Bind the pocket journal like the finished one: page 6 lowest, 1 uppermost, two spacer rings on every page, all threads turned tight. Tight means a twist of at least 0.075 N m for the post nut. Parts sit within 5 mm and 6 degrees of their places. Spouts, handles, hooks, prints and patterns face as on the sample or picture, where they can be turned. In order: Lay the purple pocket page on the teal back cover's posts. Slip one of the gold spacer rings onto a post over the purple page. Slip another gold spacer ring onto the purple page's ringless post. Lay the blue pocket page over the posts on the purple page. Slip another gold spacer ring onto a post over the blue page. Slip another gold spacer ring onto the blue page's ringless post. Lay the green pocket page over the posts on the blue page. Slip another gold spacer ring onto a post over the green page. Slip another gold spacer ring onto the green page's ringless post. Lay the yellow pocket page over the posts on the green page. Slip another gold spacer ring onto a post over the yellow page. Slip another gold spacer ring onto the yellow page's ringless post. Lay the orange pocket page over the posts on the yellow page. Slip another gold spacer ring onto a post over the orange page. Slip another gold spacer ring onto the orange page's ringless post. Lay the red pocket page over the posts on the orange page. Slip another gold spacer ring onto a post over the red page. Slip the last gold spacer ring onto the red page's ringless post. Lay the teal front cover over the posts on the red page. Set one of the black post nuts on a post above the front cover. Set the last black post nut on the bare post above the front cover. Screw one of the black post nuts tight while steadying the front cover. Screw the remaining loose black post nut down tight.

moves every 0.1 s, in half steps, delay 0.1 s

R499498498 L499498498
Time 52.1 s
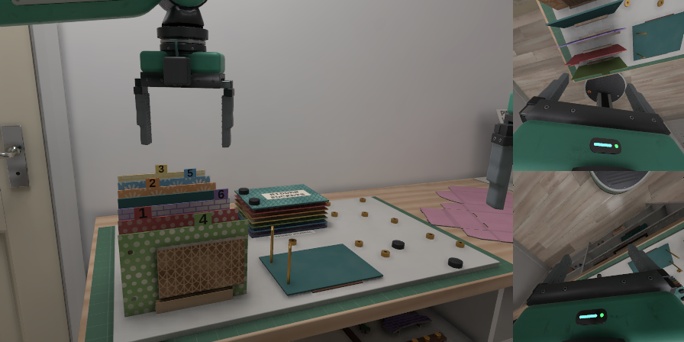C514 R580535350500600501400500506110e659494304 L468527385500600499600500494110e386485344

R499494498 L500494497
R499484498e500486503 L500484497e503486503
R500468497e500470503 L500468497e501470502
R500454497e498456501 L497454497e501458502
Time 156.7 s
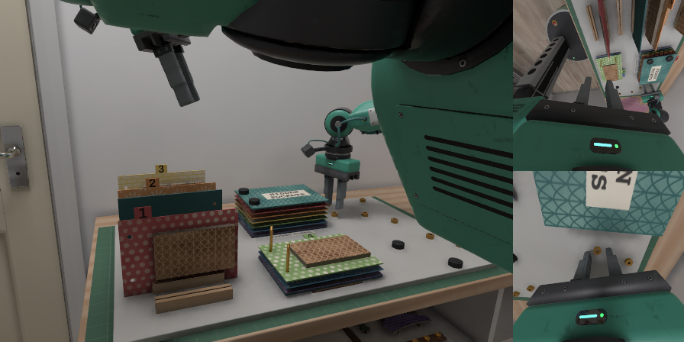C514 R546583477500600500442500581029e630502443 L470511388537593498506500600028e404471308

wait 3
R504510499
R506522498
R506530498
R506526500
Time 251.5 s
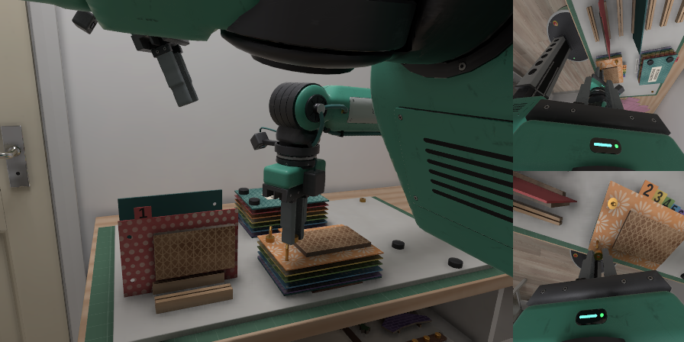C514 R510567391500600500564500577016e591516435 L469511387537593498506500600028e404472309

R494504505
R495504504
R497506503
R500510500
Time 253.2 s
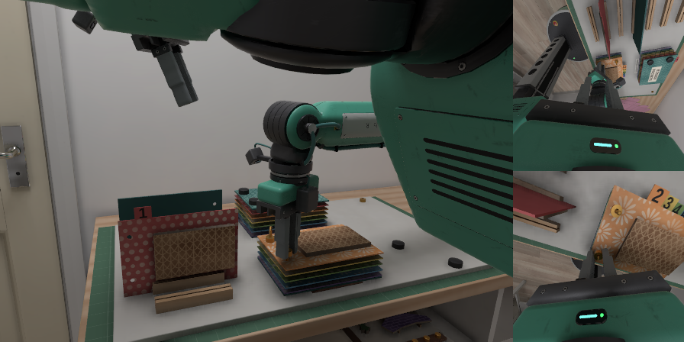C514 R508575392500600500564500577016e591520434 L469511387537593498506500600028e404472309

R502506499
hold
hold
R503494500
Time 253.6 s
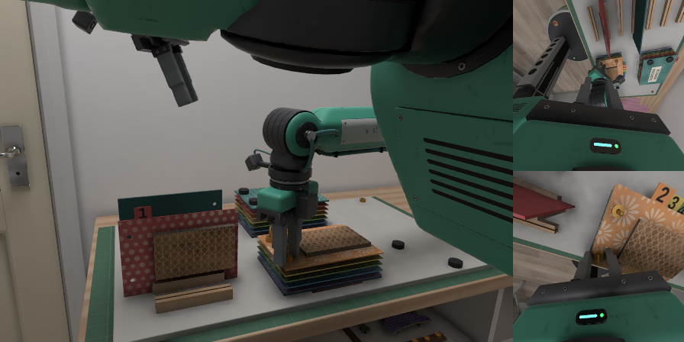C514 R508576392500600500564500577028e591520433 L469511387537593498506500600028e404472309

R503482500
R503464500
R497448505
R492442512
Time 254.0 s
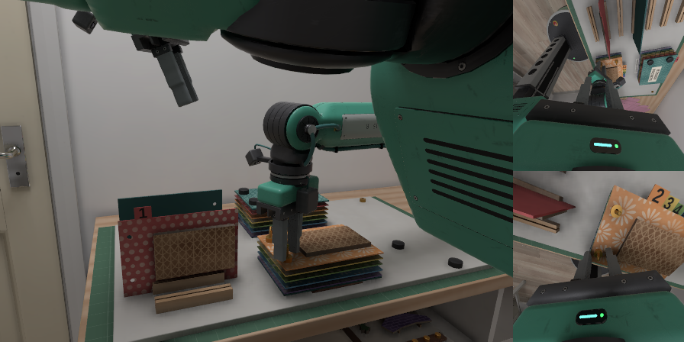C514 R508573393500600500564500577028e591518434 L469511388537593497506500600028e404472309

R490458516
R492478515500496503503
R492492512502490511500
R492494509504484520500
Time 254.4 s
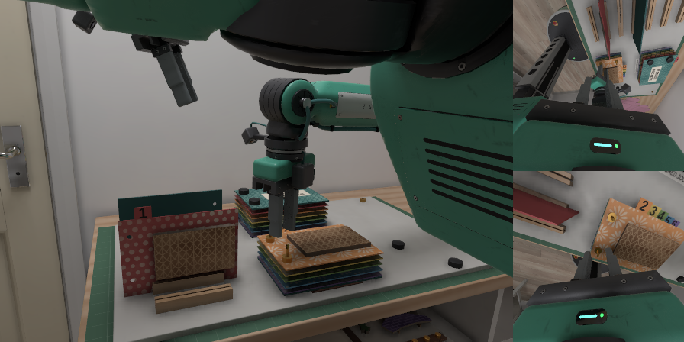C514 R505564396499600500562501578031e591514436 L469511387537593498506500600028e404472309

R492496507505480527500
R491496505505476530500
R490496506505474530500
R488494505505474530500e543504510
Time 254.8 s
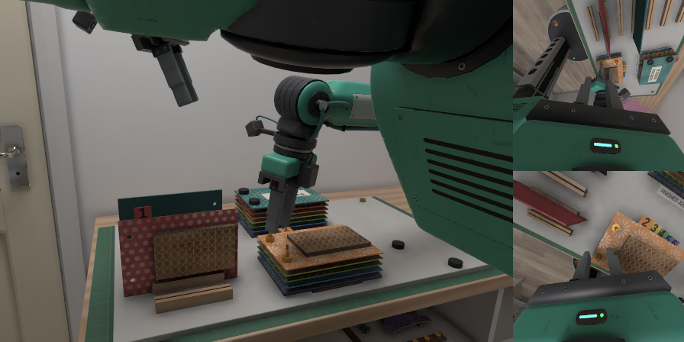C514 R503564398480598502549508587031e599515438 L470511387537593498506500600028e404472309

R490494504506476532500
R491494505506476532500
R490494504503476531500
R490492504503474531500
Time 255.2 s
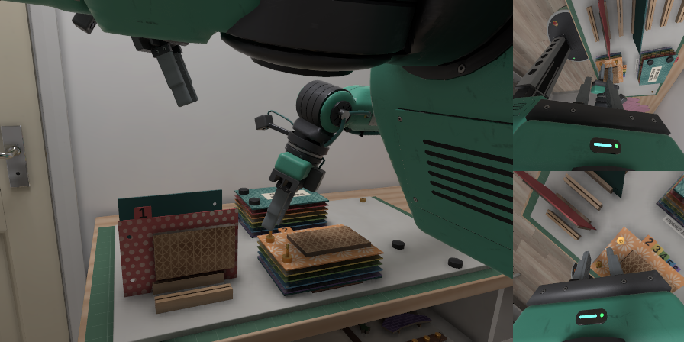C514 R501563399461592501532512594031e606516439 L469511387537593498506500600028e404472309

R490492504505474530500
R490494504506476532500
R490494501506476532500
R492492499505476530500
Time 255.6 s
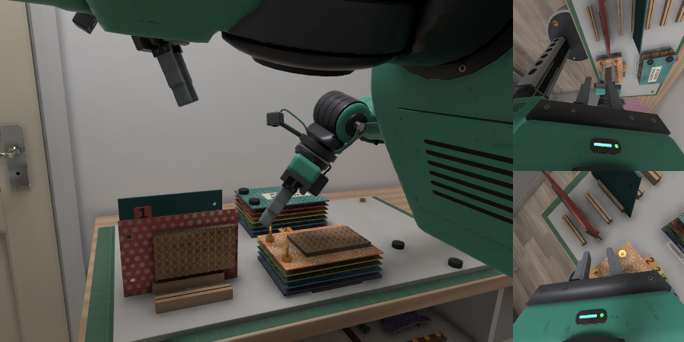C514 R498562400440580495509513599031e618521438 L469511388537593498506500600028e404472309

R490492501503476531500e537506497
R490492501503474531500
R490492501506474532500
R492494499506476532500
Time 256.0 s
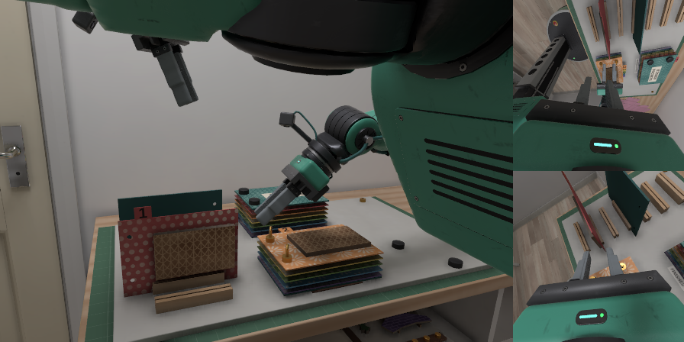C514 R495560400427566485488509599031e625522438 L469511388537593498506500600028e404472309

R490494495505476530500
R492494494504476529500
R492496494504480526500e498468513
R493498495503486519500e491466513
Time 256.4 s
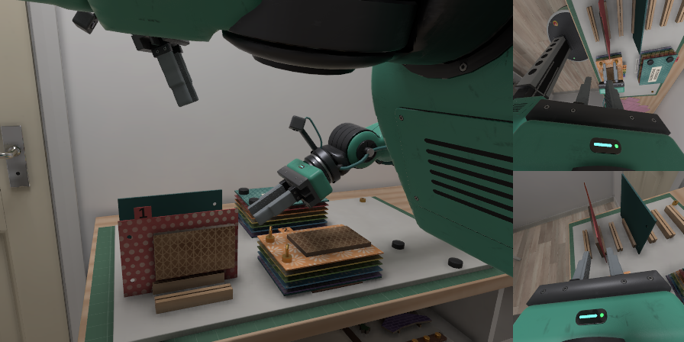C514 R493560400418551473470501595031e627519438 L469511387537593498506500600028e404472308

R490502495502492511500e485482507
R489504494
R493504492
hold
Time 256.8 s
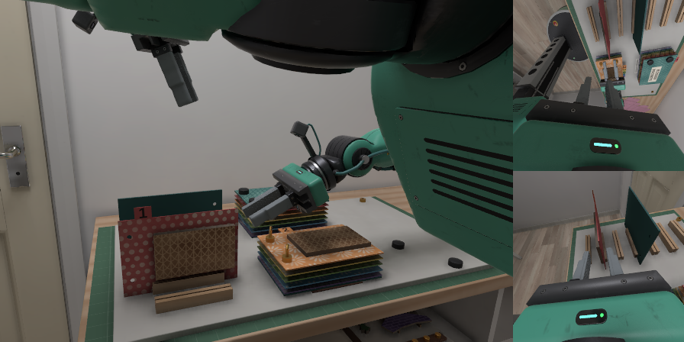C514 R491561399416545470465498594031e625518439 L469511388537593497506500600028e404472308

hold
hold
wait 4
R490502495
R479508491
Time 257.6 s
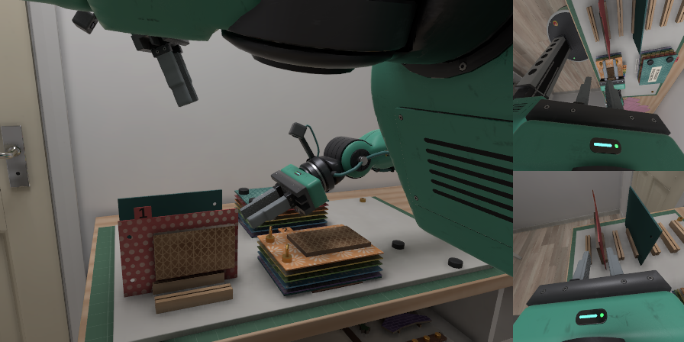C514 R490561399416545470465498594031e625518439 L469511387537593498506500600028e404472309

R464516486503500500500
R456522483
R456522480
R463520485501500502500
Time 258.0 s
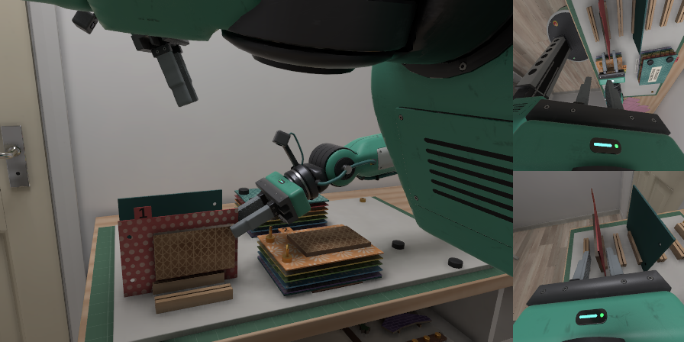C514 R481565396416546470465497594031e616524436 L469511387537593498506500600028e404472308

R474514488
R485508492
hold
R500498497
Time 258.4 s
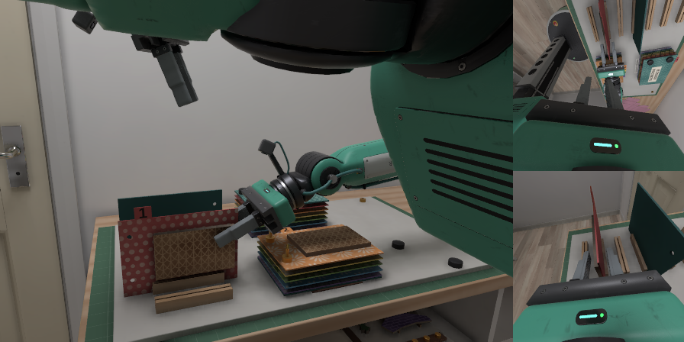C514 R477568394416545470465496594031e611527435 L469511388537593498506500600028e404472309

hold
R503498497500500500476
hold
hold
hold
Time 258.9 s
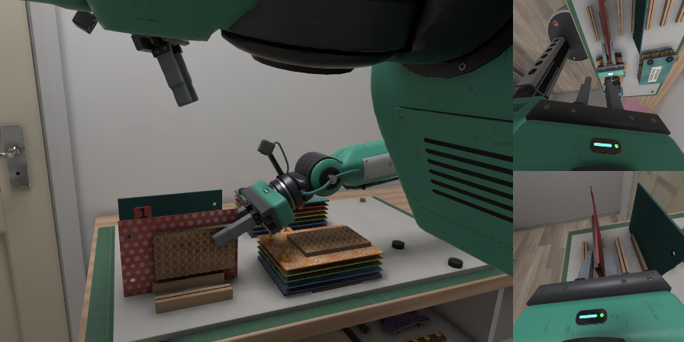C514 R477568394416545470465496594010e611527435 L469511387537593498506500600028e404472309

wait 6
R503486497e497490505
R503474497e498486507
R505460496e499482508
R505452496e501478510
